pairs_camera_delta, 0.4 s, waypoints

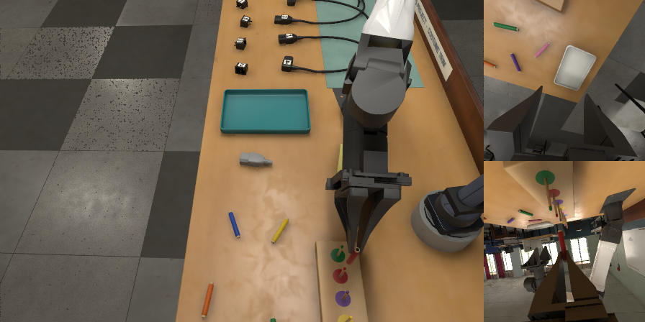R 157 117 480, -8 98 -20, 99 7 -9, 8. L -10 329 336, 0 60 80, 12 79 -60, 75. Camera 593, -5 -58 -81

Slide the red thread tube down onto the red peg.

R: position x=-1 y=+5 z=+9 rotation rx=+0.0 ry=+0.3 rz=-0.2 grip=-2 | L: position x=+0 y=+0 z=+0
